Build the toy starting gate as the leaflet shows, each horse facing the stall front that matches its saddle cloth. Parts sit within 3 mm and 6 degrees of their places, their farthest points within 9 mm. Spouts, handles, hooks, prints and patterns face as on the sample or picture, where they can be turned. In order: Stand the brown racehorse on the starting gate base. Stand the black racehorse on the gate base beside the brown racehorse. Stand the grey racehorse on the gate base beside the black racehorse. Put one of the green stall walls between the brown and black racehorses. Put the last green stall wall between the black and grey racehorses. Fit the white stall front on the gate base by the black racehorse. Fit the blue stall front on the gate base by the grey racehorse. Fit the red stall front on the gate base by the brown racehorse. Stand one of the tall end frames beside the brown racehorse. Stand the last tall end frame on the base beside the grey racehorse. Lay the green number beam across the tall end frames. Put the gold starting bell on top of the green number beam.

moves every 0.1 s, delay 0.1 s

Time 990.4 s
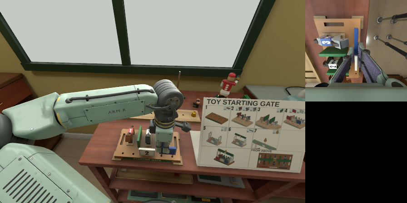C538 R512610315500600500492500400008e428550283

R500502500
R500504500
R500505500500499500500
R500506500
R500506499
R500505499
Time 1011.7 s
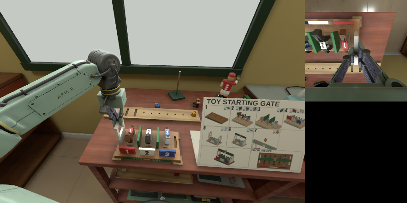C538 R467596336499600500400499508009e419553262

R500509500
R500511500
R500514500
R500515500
R500501501
hold
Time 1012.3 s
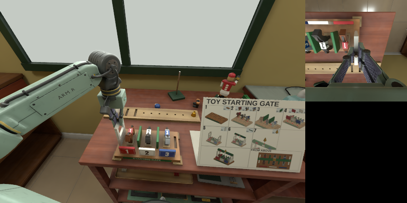C538 R467596337499600500400499508009e419554263

hold
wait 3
R500500500
hold
hold
hold
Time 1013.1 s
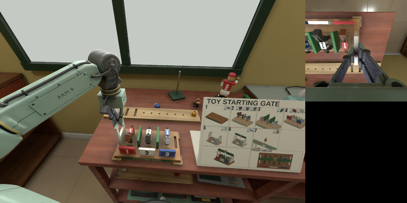C538 R467596336499600500400499508009e419554263

R500500500500500500510
R500500500500500500509
hold
hold
hold
R500497500
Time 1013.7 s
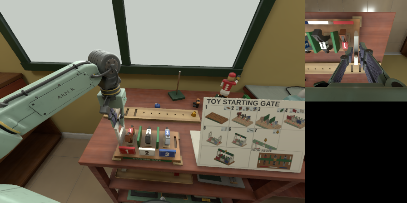C538 R467596336499600500400499508018e419554263

R500492500
R499486500
R499481500
R499482500
R499487500
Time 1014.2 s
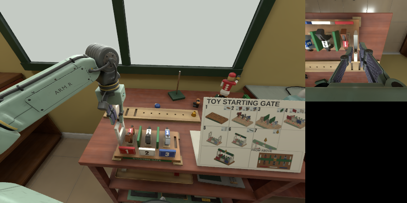C538 R467590336499600500400499508018e420552263

R499493501
hold
R500500500
R500500500500500500482
hold
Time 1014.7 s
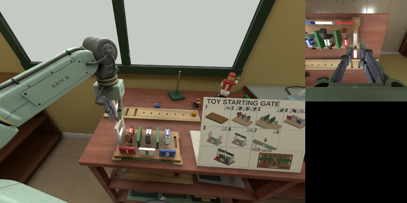C538 R467587336499600500400499508018e421551263

hold
hold
hold
hold
hold
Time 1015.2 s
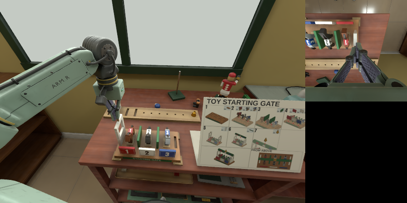C538 R467587336499600500400499508000e421550263

R500502500
R500503500
R500505500
R499507500
R499509500e499502497
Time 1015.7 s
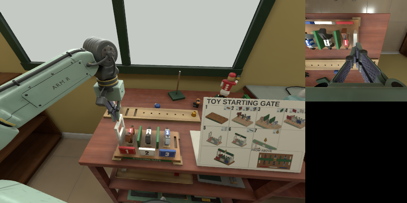C538 R467588337499600500400499508000e420551263

R499513500e498503496
R499515500
R499517500
R499518500
hold
hold
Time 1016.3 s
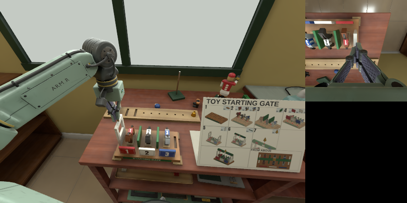C538 R466588337500600501400500508000e420551263

R499506500
R499494501499500500526
R497483507
R495475516e509485514
R491480532e512485524
R486489546
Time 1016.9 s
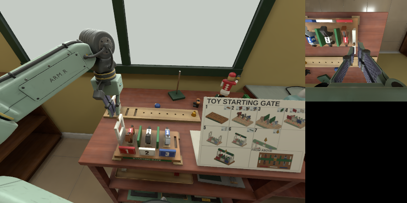C538 R465581340500600500400500508013e422548265

R483497552
R483501554
R484505554e518502539
R484507554e521501539
R485509549e520504536
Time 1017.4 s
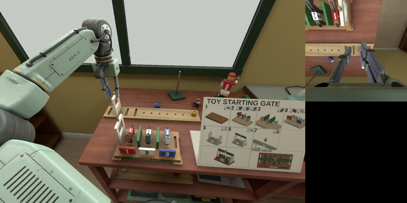C538 R458579366500600499400500508026e430547285

R487511542e518507531
R490514532e514507524
R493515521
R496511511
hold
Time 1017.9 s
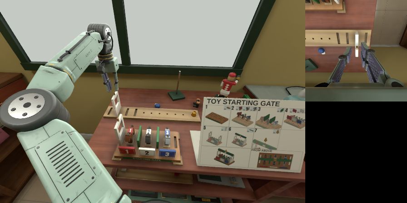C538 R452585385500600499400500508026e439550300

hold
hold
R501508499500499500500
R501517499
R500522499
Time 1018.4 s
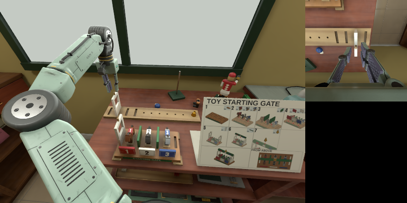C538 R451587386500600500400500508026e438552300

R500521500
R500516500
R500511500
R500506500
hold
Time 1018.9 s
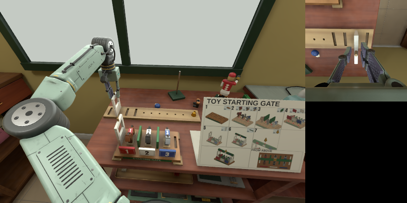C538 R452596385500600500400500507026e436557299

hold
R500500500500500500474
hold
hold
hold
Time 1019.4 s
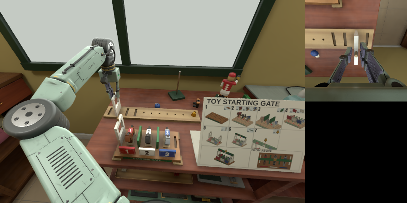C538 R452597385500600500400500508022e435557299

hold
hold
hold
hold
hold
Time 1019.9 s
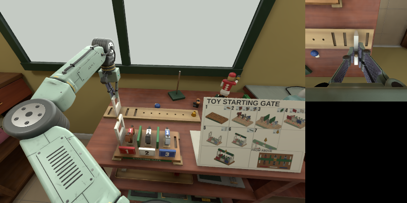C538 R452597385500600500400500508010e435557299

hold
hold
hold
R500491500
R501480499e505488501
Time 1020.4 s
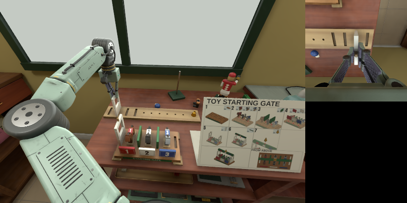C538 R452597385500600500400500508009e435557299

R504468497e508480501
R510461494
R523463488
R536469483
R547479481e504486495
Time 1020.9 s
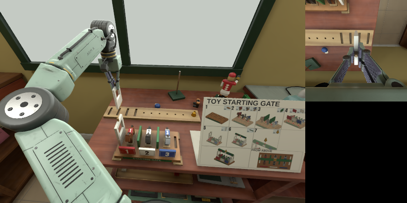C538 R456582383500600500400500507009e439549299

R551489482e505488498
R555495483e507491502
R556497485e509493506
R557497485e511494508
R556497484e513493509
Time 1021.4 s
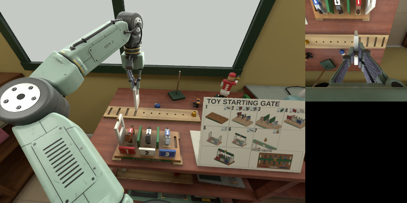C538 R486575373499600500400499507009e442543298

R554498481e513492508
R554498478e514491508
R550497473e512491505
R546497467e509493503
R541498460e504504506
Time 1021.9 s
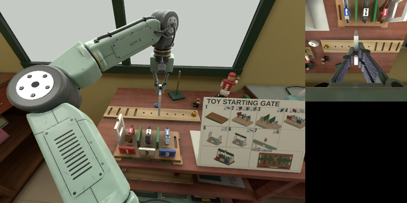C538 R514573361499600501400499508009e449538302

R535500455e501505505
R526507452e495503498
R519515452e492500493
R512525461e490505494
R506532473e490510497
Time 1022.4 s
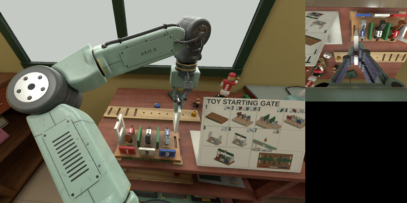C538 R529578337499600501400499508009e449538302

R502532485e491512500
R501527494e493511501
R500515498e497506501
Re498503500
hold
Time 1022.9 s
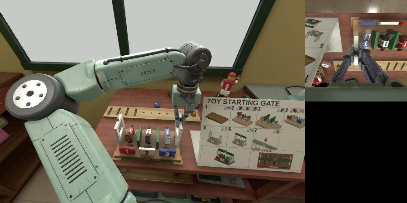C538 R530590331500600500400500508009e445542302

hold
R500500501
R500502501500501500500
R500504501
R500506501
R500506500
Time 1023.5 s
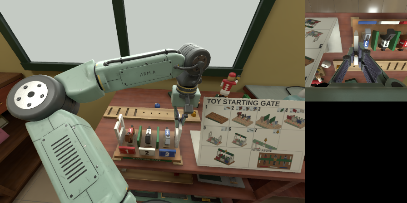C538 R530591331500600500400500508009e445543302

R500505500
R500505500
R500505500
R500505500
R500505500
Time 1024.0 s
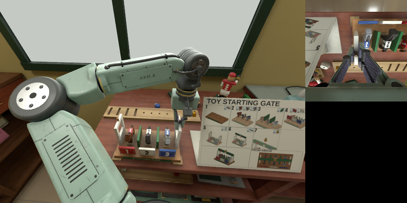C538 R530594331500600500400500508009e445545303

R500506500
R500507500
R500507500
R500507500
R500509500
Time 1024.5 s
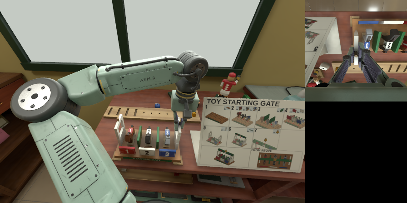C538 R530596332500600500400500508009e445546303

R500512500
R500513500e498503500
R500514500e497503499
R500501501e499502500
hold
hold
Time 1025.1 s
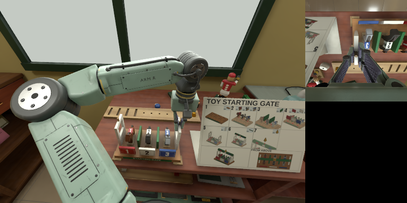C538 R530596332500600500400500508009e445545303

hold
hold
hold
R500500500
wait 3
R500500500500500500510
R500500500500500500509
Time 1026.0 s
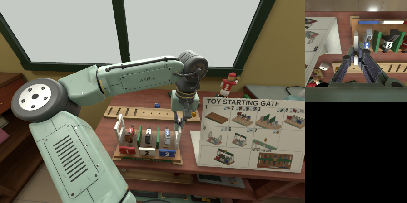C538 R530596331500600500400500508009e445546303

hold
hold
R500497501500500500514
R500487501
R500475503
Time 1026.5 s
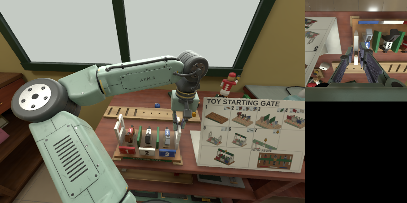C538 R530595332500600500400500508019e445546303

R501464510
R502461519e513485503
R506467530e519487509
R511481539500501500500e524492515
R518497545
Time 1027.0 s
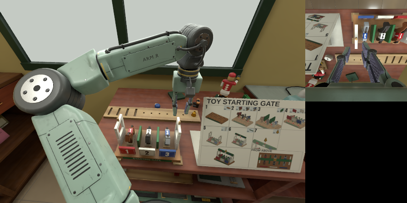C538 R530580337500600500400500508032e450540305

R524508544
R532514541
R539517535501501500500e539506526
R544518529e542506524
R547518523e543507521
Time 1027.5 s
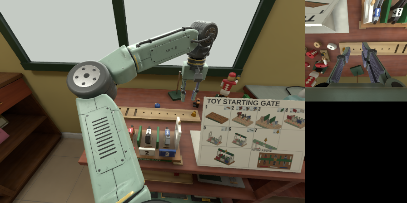C538 R545581360500600499400500510032e468542318

R551518519e546509519
R552518515501501500500e548510517
R552518513e547511513
R552518512501501499500e548512511
R551518513e549512508
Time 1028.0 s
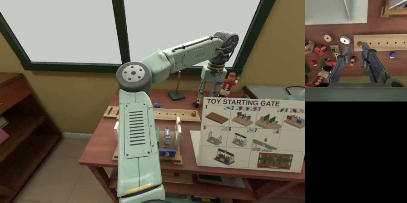C538 R570590370499600499401499511032e493546327

R551518514e552513505
R545516514501501500500
R538514514
R529512514
R520509511
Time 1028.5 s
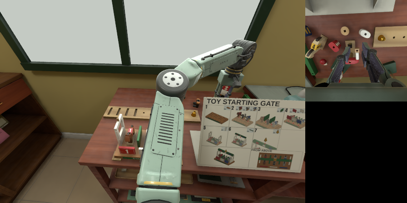C538 R594598377499600499401500512032e519553329

R511505506
hold
hold
hold
Re499493498
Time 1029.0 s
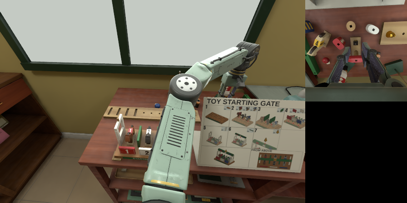C538 R599600379500600500401500512032e527555328

Re501485495
Re502481493
Re503481492
R500500501e504482491
Re505483491
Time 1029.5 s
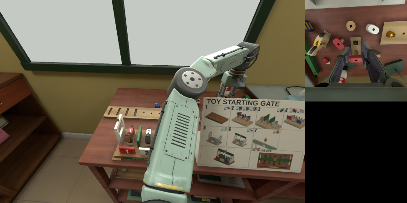C538 R599600379500600500401500512032e528549326

Re506485491
Re507485490
Re509486490
Re508487490
hold
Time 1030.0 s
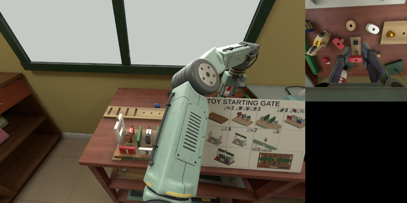C538 R599600380500600500401500512032e531540321

hold
hold
hold
B501497500
B502491500
B504484500
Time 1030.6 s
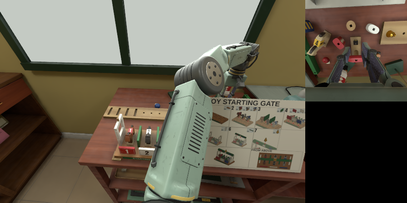C538 R599600380500600500401500512032e532539319

B505478500
B506474500
B507469500
B509465500
B510462500
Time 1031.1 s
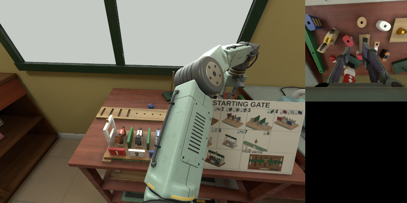C538 R599600380500600500401500512032e532539319

B510459500
B510457500
B510457500
B511457501
B510458501
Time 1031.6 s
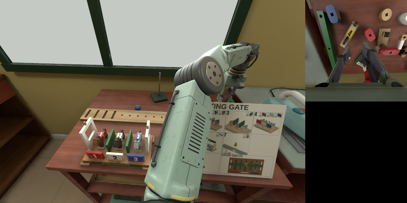C538 R599600380500600500401500512032e532539319

B510460500
B509462500
B508467500
B507471500
B506475500
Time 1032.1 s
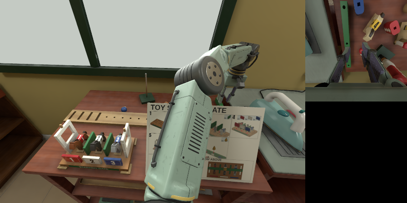C538 R599600380500600500401500512032e534539319

B505480500
B503486500
B502493500
hold
hold
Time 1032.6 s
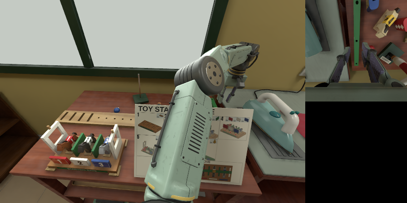C538 R599600380500600500401500512032e532539319

hold
hold
hold
hold
R500508500
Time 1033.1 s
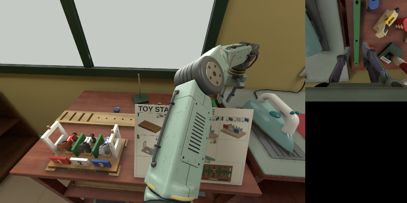C538 R599600380500600500401500512032e532539319

R499517499e492508507
R499525499e488514511
R499528500e488517512
R499525500e490516511
R500519499e491514508
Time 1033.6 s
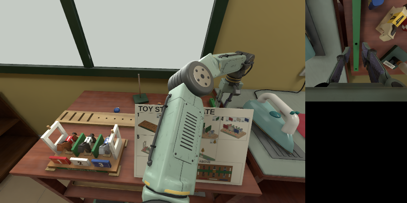C538 R599609379500600500401500512032e529544323

R500510499e495509505
R500504500
hold
hold
hold
Re503492495
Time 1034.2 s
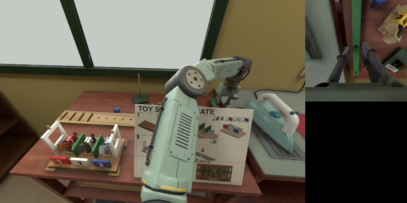C538 R599615379500600500401500512032e526548326

Re507486492
Re509485490
Re509487490
Re510488490
Re511487489
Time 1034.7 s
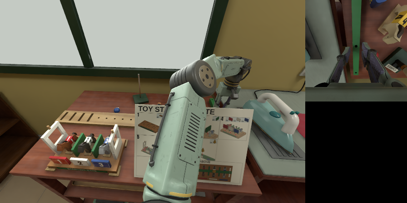C538 R599615379500600500401500512032e530542322

Re510489490
hold
hold
R500509500
R499518500e495509506
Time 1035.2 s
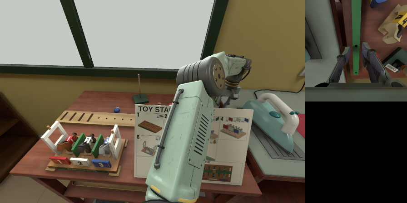C538 R599615379500600500401500512032e533539319

R499524500e492514510
R499522501e492514510
R501517500e494512507
R501512500e497508504
R500506500e497503501
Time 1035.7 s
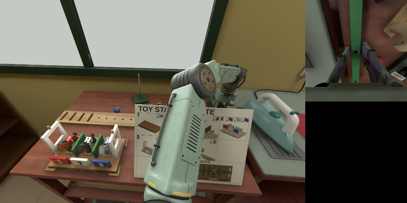C538 R599625379500600500401500512032e531544323

Re499500500
hold
R500500500500500500468
hold
hold
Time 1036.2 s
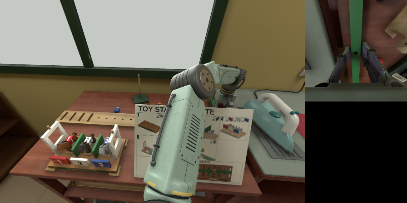C538 R599626379500600500401500512029e531545323

hold
hold
hold
hold
hold
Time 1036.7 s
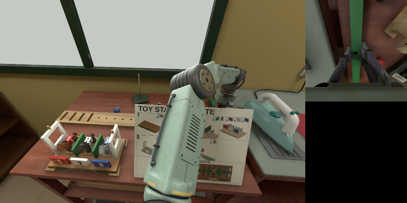C538 R599626379500600500401500512023e531545323

hold
hold
R500493500e496500501
R500484500e493501502
R500475500e492500502
